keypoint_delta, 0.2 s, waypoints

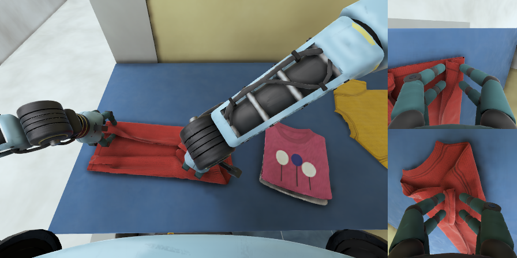R 20 436 196, 0 95 31, -53 26 -81, 25, tips 18 -21 131, 19 20 131, -19 21 131, -19 -20 131. L -276 444 297, 0 86 52, 7 -51 85, 25, tips 19 20 131, 19 -21 131, -19 -21 131, -19 20 131. Base. Head 0 56. Camera 478, 0 83 56, 100 0 0

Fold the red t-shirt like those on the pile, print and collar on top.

R499480501496508483504502487t500500500i500500500m500500500r500500500 L501481497497516480500505484t500500500i500500500m500500500r500501500 B500500500
